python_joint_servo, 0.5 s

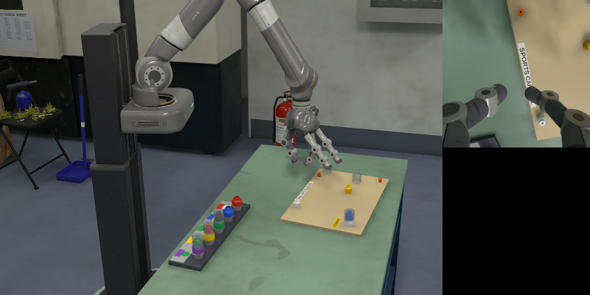R joints -16 36 -25 113 15 41 -2, 555 -44 939, 1 -1 -100, 83 -55 1, 24, tips 0 -25 175, 30 124 157, 0 22 178, -30 125 157. Torso joints 836. Base. Camera 561 -1900 1718, -14 92 -37, 99 13 -3
arm.servo_j([-0.287, 0.630, -0.445, 1.980, 0.253, 0.713, -0.041])
arm.gripper.move(0.024)
arm.move_thumb(0.000, -0.025, 0.175)
arm.move_index(0.030, 0.124, 0.157)
arm.move_middle(0.000, 0.022, 0.178)
arm.move_ring(-0.030, 0.125, 0.157)
torso.move(0.836)
base.move(0.000, 0.000, 0.000)

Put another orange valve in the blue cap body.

arm.servo_j([-0.460, 0.803, -0.488, 1.753, 0.304, 0.825, 0.326])
arm.move_index(0.030, 0.125, 0.157)
arm.move_middle(0.000, 0.023, 0.178)
